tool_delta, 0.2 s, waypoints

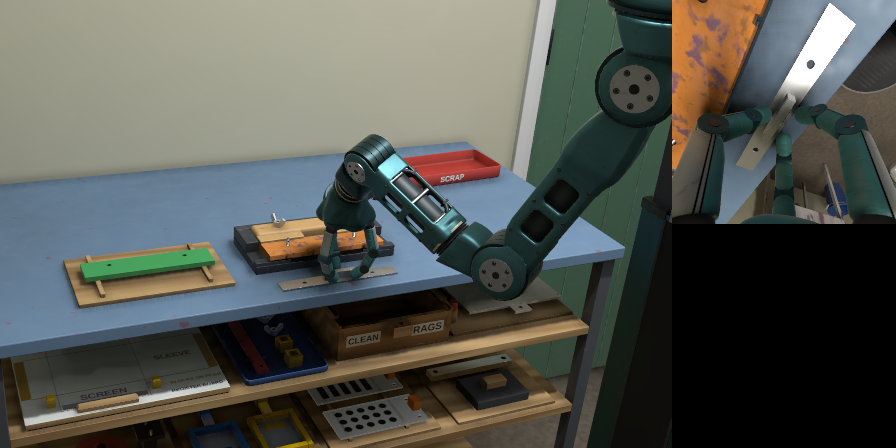R 61 749 1405, 0 100 0, 41 0 -91, 29, tips 0 -24 153, 19 11 152, -19 11 152. Base. Camera 772, 3 43 90, 100 -7 0

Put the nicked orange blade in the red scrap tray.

R499478460500500501531t500484500i516509500m484509500 B500500500
